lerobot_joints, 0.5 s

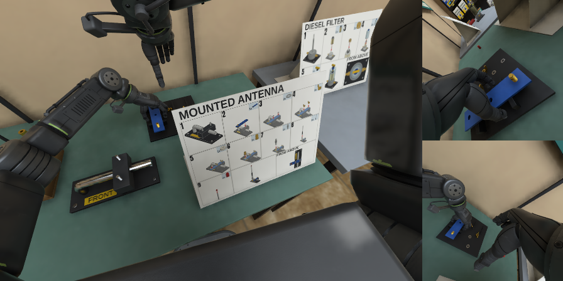R joints 135 15 -113 101 -87 68 -96, 507 15 286, 0 0 -100, 100 0 0, 81, tips 13 -10 103, 18 89 104, 3 90 105, -11 90 102, -24 88 86. L joints 69 25 -67 61 97 -69 -56, 610 88 37, 0 0 -100, -13 99 0, 55, tips 13 -5 105, 20 -74 106, 5 -73 105, -8 -33 56, -18 -33 50. Torso joints 713. Base. Head -14 55. Camera 125 -17 512, 56 -14 -82, -24 -97 0
{"right_j1.pos": 134.5, "right_j2.pos": 14.9, "right_j3.pos": -113.3, "right_j4.pos": 101.0, "right_j5.pos": -86.7, "right_j6.pos": 67.7, "right_j7.pos": -96.0, "right_grip.pos": 100, "right_thumb_x.pos": 12.5, "right_thumb_y.pos": -10.3, "right_thumb_z.pos": 103.3, "right_index_x.pos": 17.8, "right_index_y.pos": 89.0, "right_index_z.pos": 104.3, "right_middle_x.pos": 3.3, "right_middle_y.pos": 89.6, "right_middle_z.pos": 105.3, "right_ring_x.pos": -10.6, "right_ring_y.pos": 89.9, "right_ring_z.pos": 102.2, "right_little_x.pos": -23.7, "right_little_y.pos": 87.8, "right_little_z.pos": 85.8, "left_j1.pos": 68.8, "left_j2.pos": 25.0, "left_j3.pos": -67.4, "left_j4.pos": 60.9, "left_j5.pos": 96.7, "left_j6.pos": -69.0, "left_j7.pos": -56.4, "left_grip.pos": 69, "left_thumb_x.pos": 12.7, "left_thumb_y.pos": -5.4, "left_thumb_z.pos": 104.6, "left_index_x.pos": 19.7, "left_index_y.pos": -73.6, "left_index_z.pos": 105.6, "left_middle_x.pos": 5.2, "left_middle_y.pos": -73.4, "left_middle_z.pos": 105.1, "left_ring_x.pos": -8.4, "left_ring_y.pos": -33.3, "left_ring_z.pos": 55.6, "left_little_x.pos": -17.9, "left_little_y.pos": -32.8, "left_little_z.pos": 50.0, "t1.pos": 712.8, "forward.pos": 0.0, "left.pos": 0.0, "turn_left.pos": 0.0, "pan.pos": -13.9, "tilt.pos": 54.9}

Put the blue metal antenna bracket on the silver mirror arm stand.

{"right_j1.pos": 134.5, "right_j2.pos": 14.9, "right_j3.pos": -113.3, "right_j4.pos": 101.0, "right_j5.pos": -86.7, "right_j6.pos": 67.7, "right_j7.pos": -96.0, "right_grip.pos": 100, "right_thumb_x.pos": 12.5, "right_thumb_y.pos": -10.3, "right_thumb_z.pos": 103.3, "right_index_x.pos": 17.8, "right_index_y.pos": 89.0, "right_index_z.pos": 104.3, "right_middle_x.pos": 3.3, "right_middle_y.pos": 89.6, "right_middle_z.pos": 105.3, "right_ring_x.pos": -10.6, "right_ring_y.pos": 89.9, "right_ring_z.pos": 102.2, "right_little_x.pos": -23.7, "right_little_y.pos": 87.8, "right_little_z.pos": 85.8, "left_j1.pos": 68.7, "left_j2.pos": 25.2, "left_j3.pos": -67.4, "left_j4.pos": 61.3, "left_j5.pos": 96.7, "left_j6.pos": -68.9, "left_j7.pos": -56.1, "left_grip.pos": 57, "left_thumb_x.pos": 12.7, "left_thumb_y.pos": -10.4, "left_thumb_z.pos": 104.6, "left_index_x.pos": 19.8, "left_index_y.pos": -69.6, "left_index_z.pos": 105.6, "left_middle_x.pos": 5.2, "left_middle_y.pos": -68.4, "left_middle_z.pos": 105.1, "left_ring_x.pos": -8.4, "left_ring_y.pos": -33.3, "left_ring_z.pos": 55.6, "left_little_x.pos": -17.2, "left_little_y.pos": -32.8, "left_little_z.pos": 50.1, "t1.pos": 712.8, "forward.pos": 0.0, "left.pos": 0.0, "turn_left.pos": 0.0, "pan.pos": -13.9, "tilt.pos": 54.9}
